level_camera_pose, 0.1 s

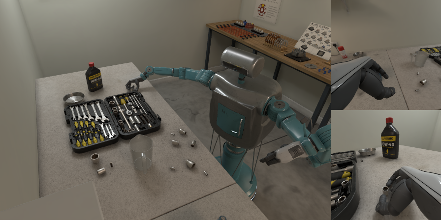R -263 951 1611, -23 72 -66, -94 0 34, 16, tips 17 25 106, 17 69 108, 7 44 73. L 391 664 634, -36 79 50, 81 0 59, 17, tips 15 -24 124, 15 -70 126, 7 -43 74. Base. Camera 1807, 0 57 82, 100 -1 0
R434738653477572434406500534016t500500500i500500500m500500500 L598666409464579550581500559017t500500500i500500500m500500500 B500500500

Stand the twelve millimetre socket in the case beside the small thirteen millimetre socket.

R434738653478574436406500533017i500500499m500500501 L598666409464579550581500559016i500501500
